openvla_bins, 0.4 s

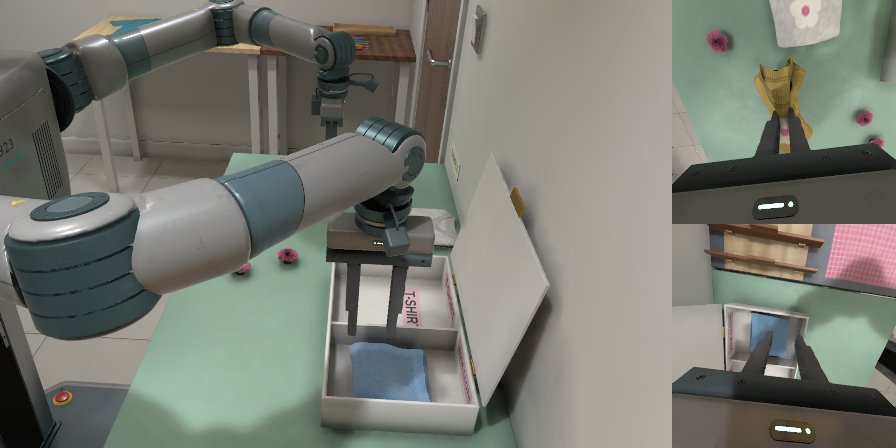R 49 138 796, -3 84 54, -100 -5 2, 41. L -13 -137 1331, -4 84 54, -1 54 -84, 14. Base. Camera 723, 4 -84 -54

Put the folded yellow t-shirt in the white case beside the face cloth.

128 128 128 128 128 128 83 139 132 96 128 130 130 15 128 128 128
